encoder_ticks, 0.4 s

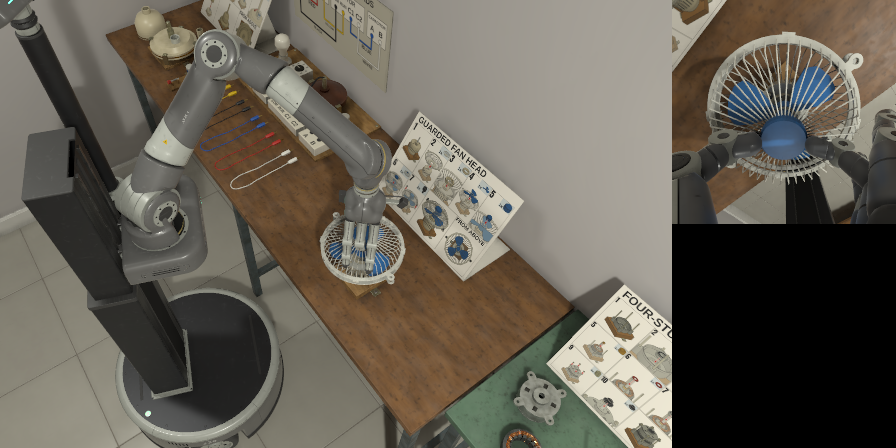R joints -38 43 -70 105 23 77 44, 568 -120 212, 0 0 -100, -42 -91 0, 44, tips 0 -35 158, 30 108 171, 0 32 160, -30 95 176. Torso joints 768. Base. Camera 291 -921 1388, 15 58 -80, 97 -25 0
1620,2543,1249,3240,2314,2928,2552,44,0,-35,158,30,108,171,0,32,160,-30,95,176,768,0,0,2048

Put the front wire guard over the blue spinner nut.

1628,2553,1260,3244,2330,2915,2549,30,0,-23,153,30,108,170,0,14,152,-30,94,176,768,0,0,2048
